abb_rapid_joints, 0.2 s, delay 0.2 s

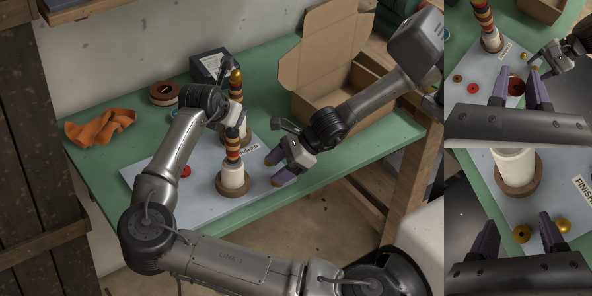R joints 101 20 -124 99 -102 15 23, 550 40 866, 27 65 -71, 92 -38 0, 60. L joints 94 45 -85 96 -75 54 -16, 603 131 1050, 30 -64 -70, -91 -42 0, 26. Torso joints 486. Base. Camera -318 708 1989, 62 -37 -69, -52 -85 -1
T_ROB_R: MoveAbsJ [100.5,19.6,-123.6,98.9,-102.1,15.4,22.7], vmax, fine, tool0;
T_ROB_R: g_MoveTo 59.9;
T_ROB_L: MoveAbsJ [94.1,44.9,-85.0,96.2,-74.5,53.7,-16.4], vmax, fine, tool0;
T_ROB_L: g_MoveTo 26.5;
Set_torso [485.7];
Set_base [0.0,0.0,0.0];

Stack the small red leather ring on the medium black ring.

T_ROB_L: MoveAbsJ [93.3,45.0,-85.2,96.5,-75.1,53.0,-16.5], vmax, fine, tool0;
T_ROB_L: g_MoveTo 0.2;
Set_base [0.0,-0.1,0.0];
